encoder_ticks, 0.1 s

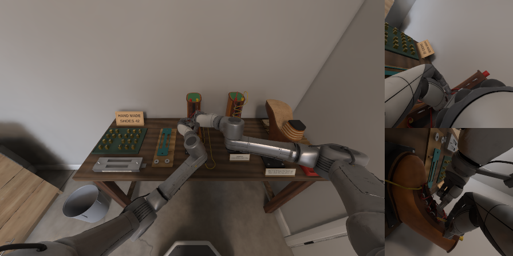R joints 51 48 -69 108 -12 -25 -2, 711 -44 195, 96 9 -25, -10 99 -3, 0, tips 19 45 124, 19 59 125, 7 48 71, -11 46 63. L joints 27 -2 -37 85 -55 -65 156, 730 10 151, 90 -39 -17, -38 -92 9, 0, tips 18 -41 122, 20 -58 125, 7 -47 80, -11 -44 71. Torso joints 672. Base. Head 0 42. Camera 139 -1 617, 74 0 -67, 0 -100 0
2629,2597,1266,3276,1916,1765,2023,0,19,45,124,19,59,125,7,48,71,-11,46,63,2350,2029,1631,3016,1427,1303,3821,0,18,-41,122,20,-58,125,7,-47,80,-11,-44,71,672,0,0,2048,2048,2525

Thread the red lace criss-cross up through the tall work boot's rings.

2629,2597,1267,3276,1916,1765,2023,0,20,51,121,20,53,122,7,48,71,-11,45,64,2346,2028,1630,3023,1425,1300,3817,1,19,-47,120,21,-52,121,7,-47,76,-11,-44,68,672,0,0,2048,2048,2525
